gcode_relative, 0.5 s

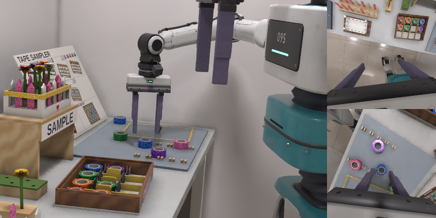R 382 -425 64, 0 0 -100, 100 2 0, 57. L 345 188 336, 0 0 -100, 0 -100 0, 128. Camera 557 1064 458, -15 -97 -21, -99 14 6

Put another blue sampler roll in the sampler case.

T1 G91 G1 X-0.1 Y0.0 Z-24.5 A-0.3 B0.0 C0.4 S56.7
